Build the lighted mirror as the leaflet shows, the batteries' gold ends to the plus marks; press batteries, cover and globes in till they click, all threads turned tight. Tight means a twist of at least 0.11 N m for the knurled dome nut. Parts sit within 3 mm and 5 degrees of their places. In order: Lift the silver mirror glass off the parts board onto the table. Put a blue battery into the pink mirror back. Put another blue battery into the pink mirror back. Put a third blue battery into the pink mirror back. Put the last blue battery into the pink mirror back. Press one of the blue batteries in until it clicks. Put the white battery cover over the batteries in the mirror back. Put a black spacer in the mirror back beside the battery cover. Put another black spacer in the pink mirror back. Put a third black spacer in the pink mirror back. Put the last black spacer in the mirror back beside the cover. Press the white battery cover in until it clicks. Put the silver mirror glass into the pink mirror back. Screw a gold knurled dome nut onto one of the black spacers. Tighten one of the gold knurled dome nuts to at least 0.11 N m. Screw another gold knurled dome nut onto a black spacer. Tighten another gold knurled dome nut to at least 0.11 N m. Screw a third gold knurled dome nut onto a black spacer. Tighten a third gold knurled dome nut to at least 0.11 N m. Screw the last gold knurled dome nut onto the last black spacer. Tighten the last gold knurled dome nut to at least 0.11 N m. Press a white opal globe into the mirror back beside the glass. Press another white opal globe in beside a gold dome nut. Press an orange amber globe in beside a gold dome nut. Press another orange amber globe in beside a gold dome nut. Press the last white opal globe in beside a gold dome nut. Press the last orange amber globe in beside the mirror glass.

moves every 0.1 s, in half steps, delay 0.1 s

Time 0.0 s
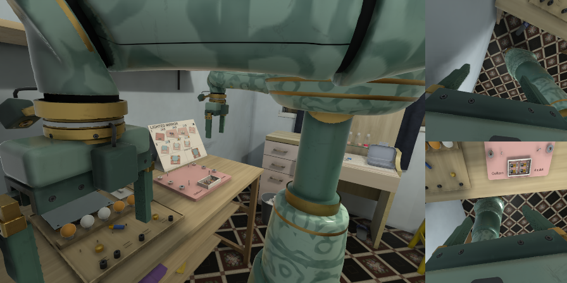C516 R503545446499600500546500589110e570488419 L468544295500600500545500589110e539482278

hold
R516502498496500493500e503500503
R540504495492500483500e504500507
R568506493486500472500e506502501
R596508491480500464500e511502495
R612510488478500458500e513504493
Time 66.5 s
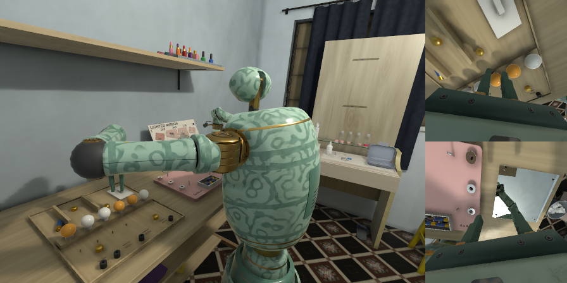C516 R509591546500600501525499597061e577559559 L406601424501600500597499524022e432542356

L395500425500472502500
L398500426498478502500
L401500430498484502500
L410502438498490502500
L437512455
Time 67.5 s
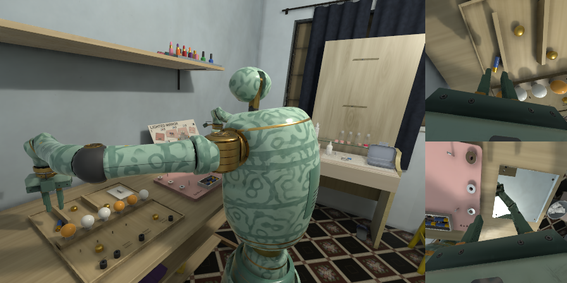C516 R509591546500600501525499597061e577559559 L369604398501600500588499548022e431546359

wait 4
L502498502
hold
hold
hold
L508508488500498500500
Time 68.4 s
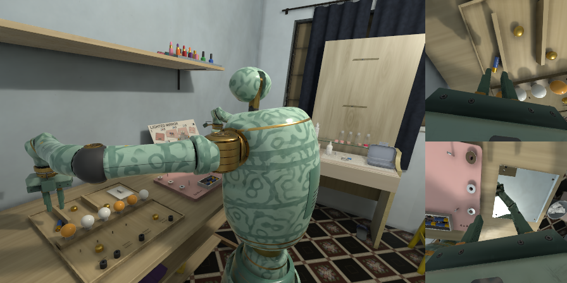C516 R509591546500600501525499597061e577559559 L370604398500600500588500548022e431546359

L515520476500496500497
L518536471
L517548474500498500500
L511552483
L505546495
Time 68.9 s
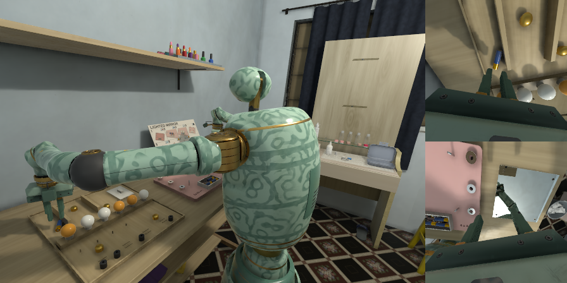C516 R509591546500600501525499597061e577559559 L373611393500600500587500549019e433548354

L502534500
L500522500
L500510500
L500502500
hold
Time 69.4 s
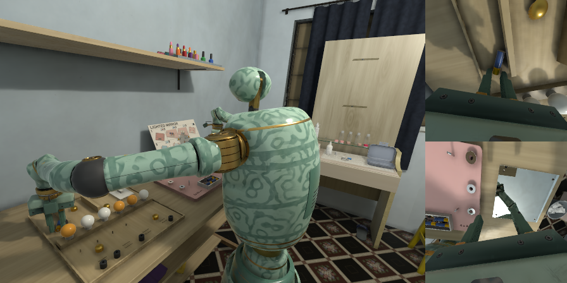C516 R509591546500600501525499597061e577559559 L373620393500600500587500550019e433552354

hold
L502498500500498500481
hold
hold
hold
L499498496
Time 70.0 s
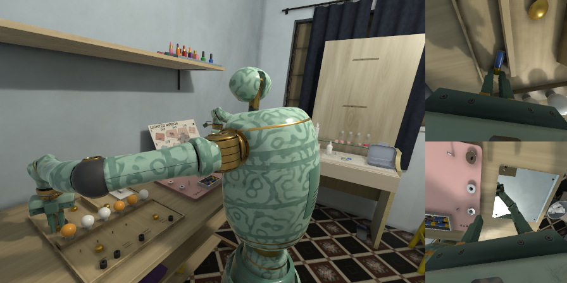C516 R509591546500600501525499597061e577559559 L373620393500600500586500550013e433552354

L496496493
L494496491
L494500491
L496502493
hold
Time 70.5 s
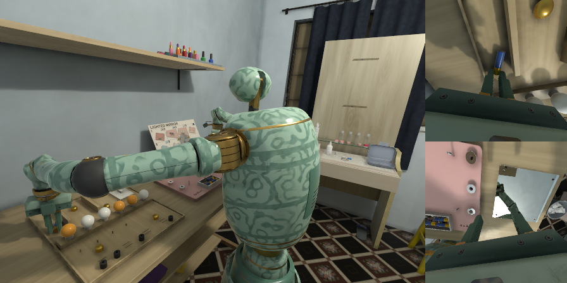C516 R509591546500600501525499597061e577559559 L372620391500600500586500550013e433552354

L500498498500500502511
hold
hold
hold
L498500502
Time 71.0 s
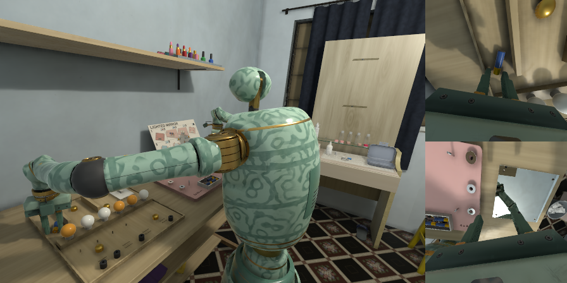C516 R509591546500600501525499597061e577559559 L372620390500600500586500550024e433552354

L496498509
L495498513
L493498514
L491498516
L491500514
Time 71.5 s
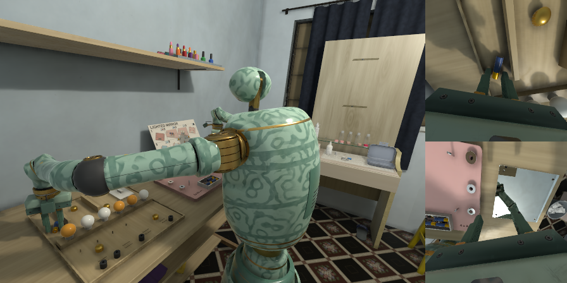C516 R509591546500600501525499597061e577559559 L370620393500600500586500550024e432552356

L494500511
hold
hold
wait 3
L498500502
L499500504
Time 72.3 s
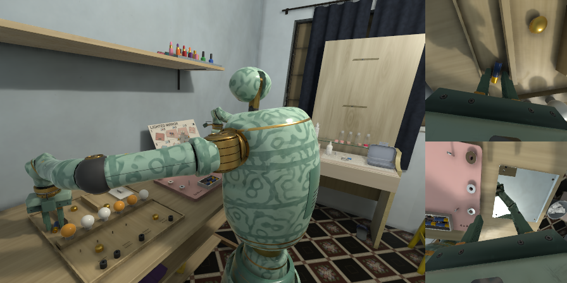C516 R509591546500600501525499597061e577559559 L369620395500600500586500550024e431553359

hold
L500498500
hold
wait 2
L500500500500500500477
hold
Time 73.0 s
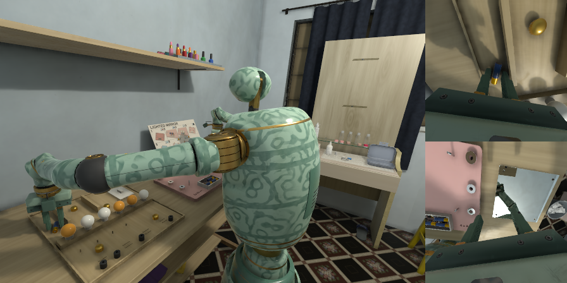C516 R509591546500600501525499597061e577559559 L369620396500600500586500550024e431553360

hold
hold
L504490501
L507476503
L510456506500502500500e500474490
L514440509
